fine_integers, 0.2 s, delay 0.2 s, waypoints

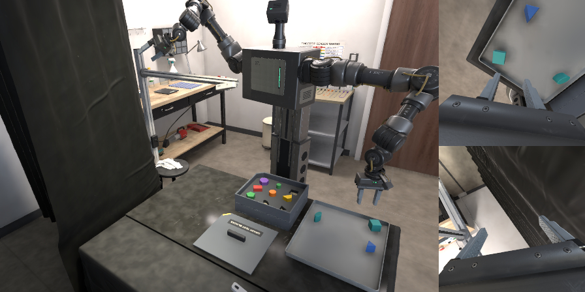R 528 -471 657, 60 -62 -50, 80 44 41, 110. L 193 585 125, 0 -1 -100, 63 -78 1, 49. Base. Camera 1201 874 815, -58 -69 -43, -75 66 -4
52763,-47126,65705,12662,16737,-1890,11000,19329,58492,12518,29546,10429,-38,4872,0,0,0

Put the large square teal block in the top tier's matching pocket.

52834,-47057,65621,12666,16734,-1893,11000,18034,63084,6718,29355,11097,0,4872,-5,7,-2
